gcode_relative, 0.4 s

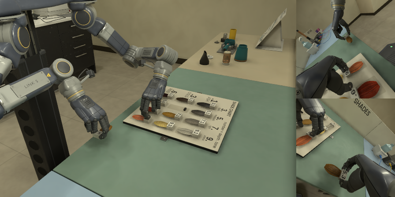R 324 -181 54, 1 0 -100, 97 -23 1, 27, tips 15 24 124, 24 65 126, 7 66 125, -10 41 58, -21 40 53. L 449 13 42, 1 -3 -100, 20 98 -3, 38, tips 15 -19 124, 23 -73 124, 6 -72 124, -10 -40 66, -21 -40 59. Base. Camera 690 -718 524, -28 83 -48, 95 31 -2

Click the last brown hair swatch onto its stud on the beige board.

T1 G91 G1 X0.6 Y0.2 Z-0.1 A0.0 B0.0 C0.0 S11.7
T1 M100 (ring) -0.8 1.4 -1.2
T1 M100 (little) -0.4 0.9 -0.7
T2 G91 G1 X0.5 Y0.3 Z10.3 A0.0 B0.0 C0.0 S41.5
T2 M100 (index) 0.9 -1.2 0.2
T2 M100 (middle) 0.0 -1.7 0.5
